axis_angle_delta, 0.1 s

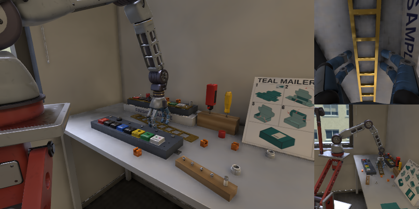R 486 -512 15, 1 0 -100, 32 -95 0, 68, tips 18 -42 146, 18 42 146, -18 42 147, -18 -42 146. Camera -221 -188 324, 88 -39 -25, -41 -91 -1

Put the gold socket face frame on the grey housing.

position: 0.0 0.0 -0.1; rotation: 0.29 -0.92 0.27 0.1; gripper: 5.2; thumb: 0.0 0.8 -0.1; index: 0.0 -1.2 -0.1; middle: 0.0 -1.2 -0.1; ring: 0.0 1.2 -0.1
